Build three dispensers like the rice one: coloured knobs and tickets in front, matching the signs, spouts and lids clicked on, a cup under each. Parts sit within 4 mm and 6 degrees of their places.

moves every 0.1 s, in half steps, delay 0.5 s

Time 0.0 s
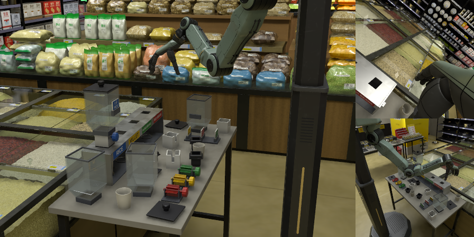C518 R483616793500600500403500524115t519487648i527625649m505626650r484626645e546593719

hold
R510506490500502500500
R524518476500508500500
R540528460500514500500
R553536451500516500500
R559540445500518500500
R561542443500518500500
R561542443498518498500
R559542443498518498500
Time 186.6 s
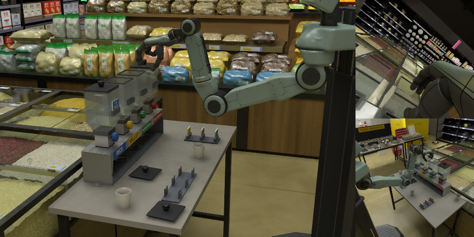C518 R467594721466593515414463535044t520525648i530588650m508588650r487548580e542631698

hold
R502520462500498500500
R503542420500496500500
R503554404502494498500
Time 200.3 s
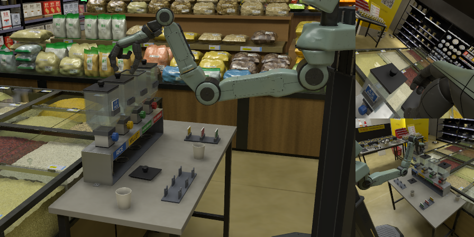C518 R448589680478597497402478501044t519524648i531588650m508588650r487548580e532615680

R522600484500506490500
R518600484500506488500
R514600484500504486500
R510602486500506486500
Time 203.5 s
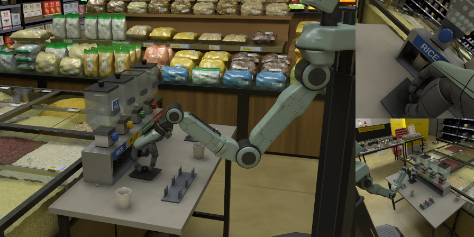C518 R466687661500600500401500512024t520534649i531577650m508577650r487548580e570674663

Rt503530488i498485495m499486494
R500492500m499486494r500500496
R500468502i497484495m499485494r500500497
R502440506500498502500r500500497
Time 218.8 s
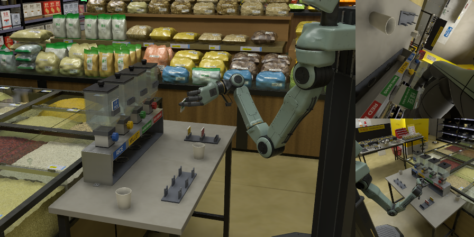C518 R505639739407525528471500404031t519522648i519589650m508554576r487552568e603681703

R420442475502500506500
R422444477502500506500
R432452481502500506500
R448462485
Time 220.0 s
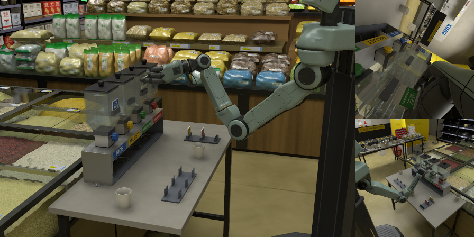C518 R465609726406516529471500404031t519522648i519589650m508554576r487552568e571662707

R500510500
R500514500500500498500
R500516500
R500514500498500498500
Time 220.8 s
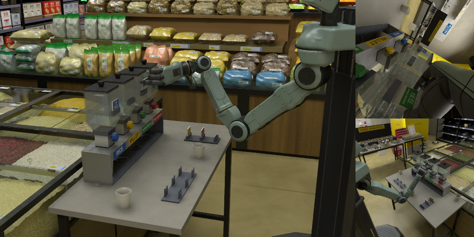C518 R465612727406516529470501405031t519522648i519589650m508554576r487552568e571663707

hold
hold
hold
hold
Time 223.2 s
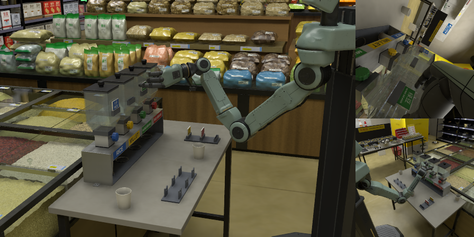C518 R465614727406518529470500405048t519511649i519601650m508554585r487550575e572664706

R568550525498500494500
R558566537
R553572543498500494500
R555572543498500494500
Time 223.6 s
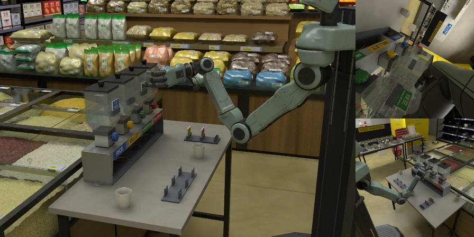C518 R470613725406518529470500405047t519510649i519601650m508553589r487548580e574666706

R558570539498500494500
R560568537
R562566537500500494500
R564566535498500494500
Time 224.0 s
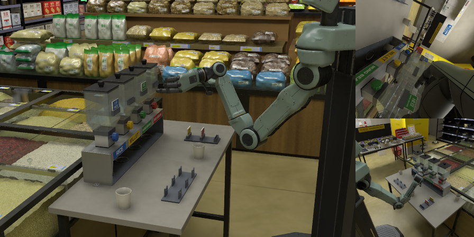C518 R485623730407521529470500405047t519510649i519601650m508553589r487548580e586673705

R564566535498500494500
R564564537498500494500
R564564537498500494500
R564564535498500492500
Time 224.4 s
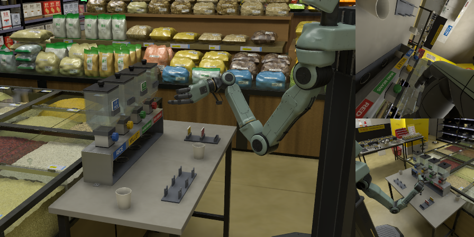C518 R498639739407524529470500405047t519510649i519601650m508553589r487548580e598679703

R564564535
R560562533500500494500
R552554529498502494500
R540540522498502494500
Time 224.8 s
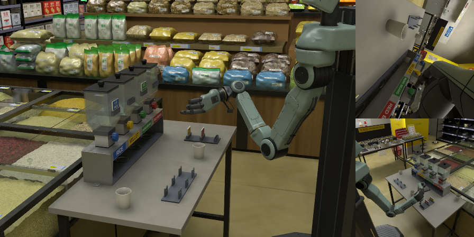C518 R512654747408528528470500404047t519510649i519601650m508553589r487548580e608683701

R522522512
R506506504
hold
hold
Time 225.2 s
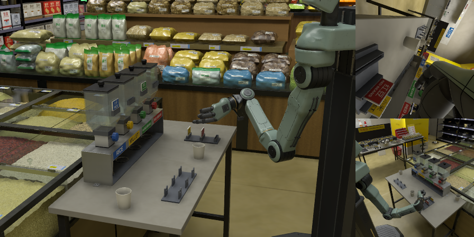C518 R526668754409532528471500404047t519510649i519601650m508553589r487548580e615686699

R500500500
R500504500t500502500i500498500
R500522500500498500500t500506500i500495500
R498538500
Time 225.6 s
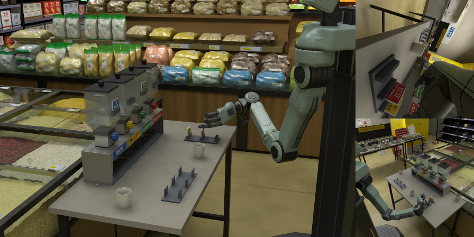C518 R532674757410534528470500405047t519510649i519601650m508553589r487548580e617686699

R498540500t500505500i500495500
R500532500t500504500i500495500
R500516500t500504500i500495500
Rt500504500i500495500
R500500500t500504500i500495500
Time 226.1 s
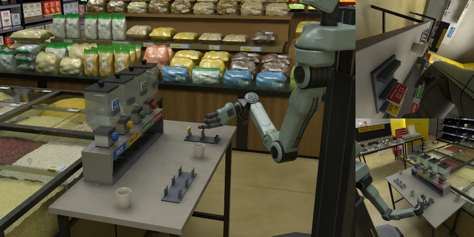C518 R532676757410535528471500404044t519513649i519599650m508553589r487548580e617686698

Rt500504500i500495500
Rt501502500i501497500
Rt501507499i501493499m500500497r500501497
Rt501512498i502488498m500500496r500500496
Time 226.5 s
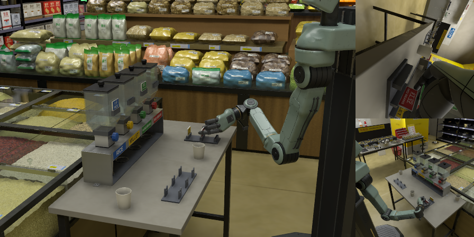C518 R531682758410534527471500404035t519519649i519593650m508553589r487548580e618687696

hold
Rt501513498i502486498m500500496r500500497
R500496500m500500496r500500497
R500474500m500500496r500500497
R496446500i501487498m500500496r500501497
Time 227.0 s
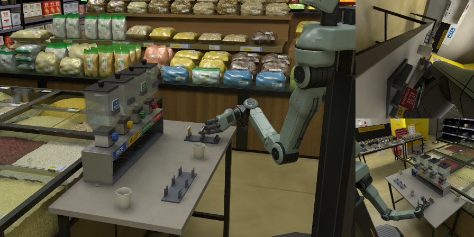C518 R531682758410534527471500404032t519521649i520590650m508553589r487548579e618687696

R482426502502500502500m500500496r500501497
R462416504502500506500
R446416505502498508500m500501497r500501497
R436422505502498508500
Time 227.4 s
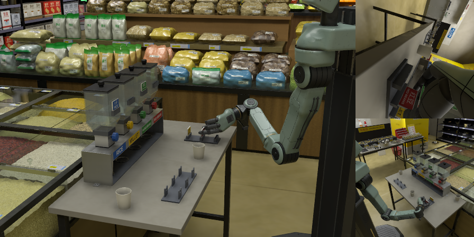C518 R531682758410535527471500404030t520521648i520589650m508553583r487549574e618687696

R432424505502500508500
R434424505502500508500r500502499
R434422505502500508500
R434422507502500508500
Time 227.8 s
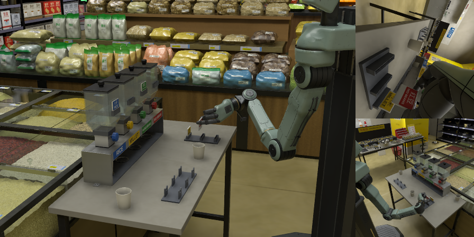C518 R527667758410533528471500404030t520521648i519589650m508553578r487549571e614684702

R434424507502500508500
R434424505502500508500
R434424505504500508500
R434424505504502508500
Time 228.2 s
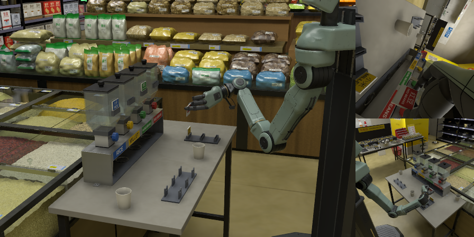C518 R512650759408528527472500404031t520521648i519589650m508554576r487551568e605678711

R434424505502502506500
R436426505502500506500
R444438505502500506500
R458452506502500506500
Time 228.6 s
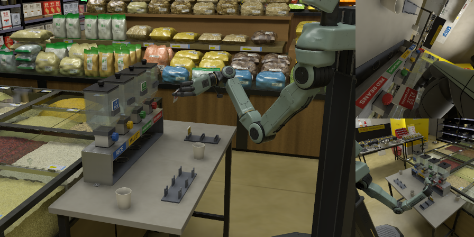C518 R497633761406522527472500404031t520521648i519589650m508554576r487552568e594669719

R478474502
R494492500
hold
hold
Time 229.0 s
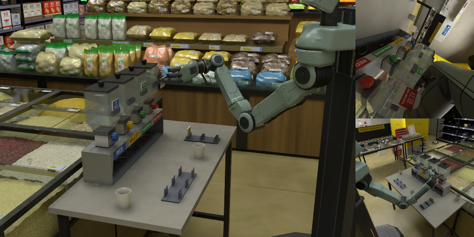C518 R483616762406518528472500404031t520521648i519589650m508554576r487552568e583658725

R502506502
R502510504500498498500
R500514504
R500516502
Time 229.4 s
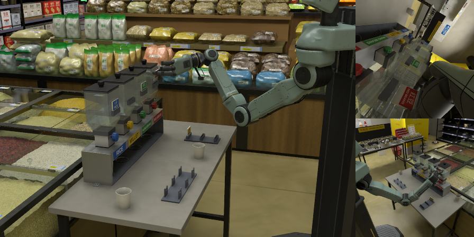C518 R477609762405515528472500404031t520521648i519589650m508554576r487552568e579653727

R500514500
R500510500500500498500
R500508500
R498506500
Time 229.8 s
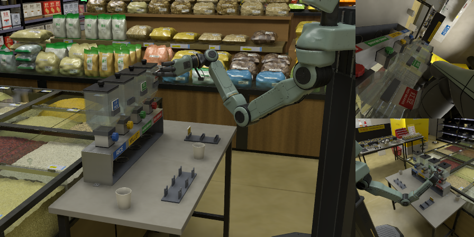C518 R477610763405516527473500404031t520521648i519589650m508554576r487552568e579653727

hold
hold
hold
Rt500507499i501493499
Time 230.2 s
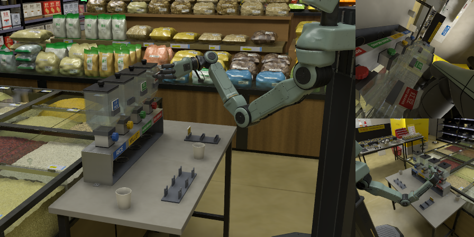C518 R477613763405516527473501404031t520521648i519589650m508554576r487552568e580654726

Rt500499500i500499500
Ri500501500
hold
Rt501500500i500501500
Rt500499500i500501500
Rt500495500i500505500m500500501r500500501
Rt500492500i500509500m500499506r500498505
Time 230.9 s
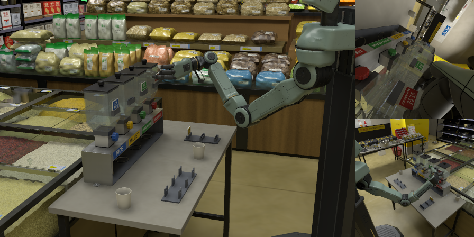C518 R476614763405517527473501404033t519520648i519590650m508554576r487552568e580654726

Rt500492500i500509500m500500507r500497508
Rm500500507r500497508
Rm500500507r500499506
hold
R514498496m500499504r500500502
R536494488
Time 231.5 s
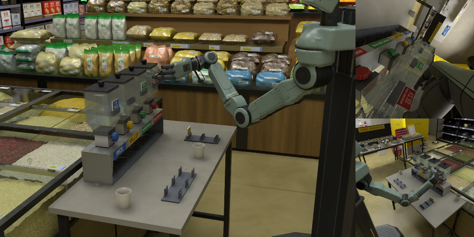C518 R476614763405517527473501404040t519515649i519596650m508553578r487551569e580654726

R556502487498500496500
R564524487496500492500
R556554493496500488500
R538578502496500488500
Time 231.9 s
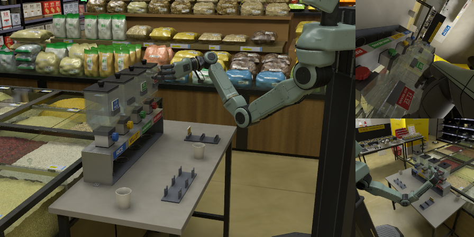C518 R476614763405517527473501404048t519510649i519602650m508553588r487549578e580654726

R528590508496500488500
R532592506496500486500
R538588504496502486500
R540586502496502486500
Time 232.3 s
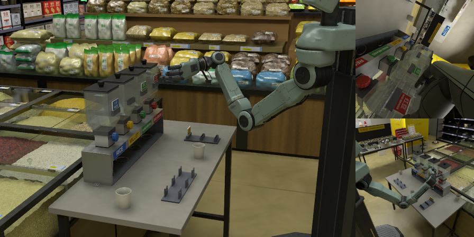C518 R487616761406520527472500404048t519510649i519602650m508552590r487549579e585659725

R542586502496500484500
R544586501494500484500
R544584503494502486500
R542582502496502486500
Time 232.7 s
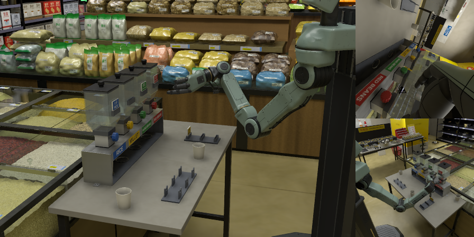C518 R495635761408529527472500404048t519510649i519602650m508552590r487549579e592667720

R538576500496500486500
R532564502496500488500
R520542502498500492500
R510518500
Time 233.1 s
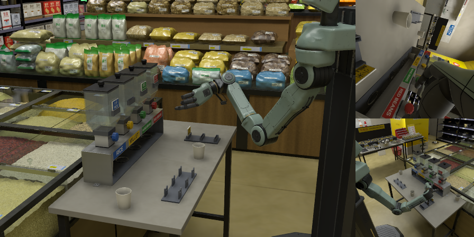C518 R505654762412540526471500404048t519510649i519602650m508552590r487549579e599673715

hold
hold
hold
hold
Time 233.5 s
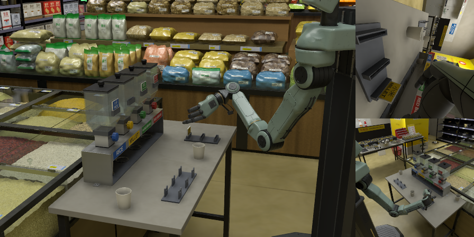C518 R513671763416548526471500404048t519510649i519602650m508552590r487549579e604678711

hold
hold
hold
R498520500t500502500
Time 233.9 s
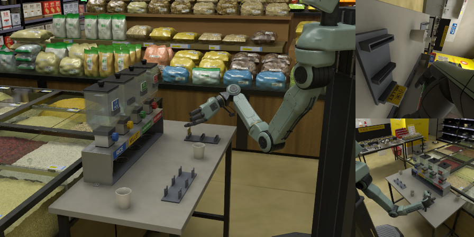C518 R515674763417550526471500404048t519510649i519602650m508552590r487549579e605678710

R498538500498500500500t500505500i500496500
R498540500t500506500
R500532500t500505500i500495500
R502518498t500505500i500495500
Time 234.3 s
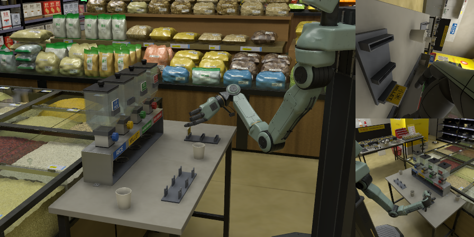C518 R515673763417550526471500404048t519510649i519602650m508552590r487549579e605678710

Rt500504500i500495500
Rt500504500i500495500
Rt500503500i500495500
Rt500503500i500494500
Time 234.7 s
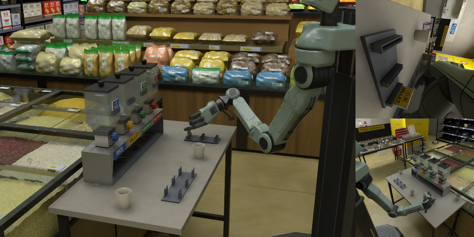C518 R514680763417550525471499404042t519514649i519599650m508552590r487549579e606679709

Rt500499500i500499500
Rt501505499i501495499m500500499
Rt501510499i502491499m500500496r500500497
Rt501513498i502488498
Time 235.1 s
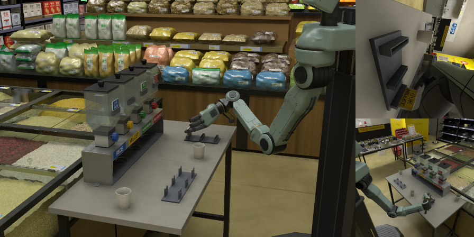C518 R514682763417550525471499404034t519519649i519593650m508552590r487549579e606680708

R500496500m500500496r500500496
R498470500t501513498i501487498m500500496r500500497
R496442496m500500496r500500497
R482424480502500502500m500500496r500500497
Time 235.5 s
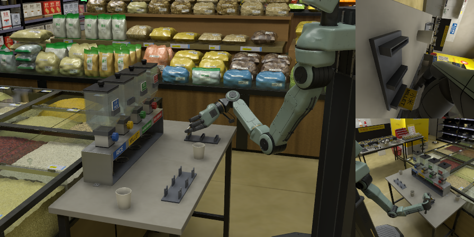C518 R514682763417550525471499404032t519520649i519590650m508552589r487549579e606680708

R464420460502500504500m500500496r500501497
R451422445502500506500m500500496r500501497
R447428437502500506500
R445434435500500506500m500501498r500501497
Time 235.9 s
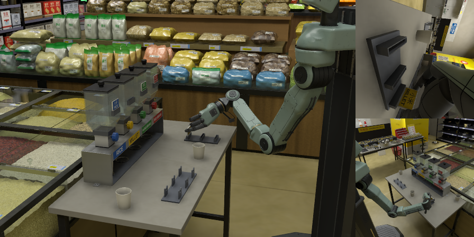C518 R514679763417550525471499404030t520521648i520589650m508552584r487549575e606679709

R443434433500500506500
R443434435502500506500
R443432435502498506500m500501499r499501499
R445434435502498506500
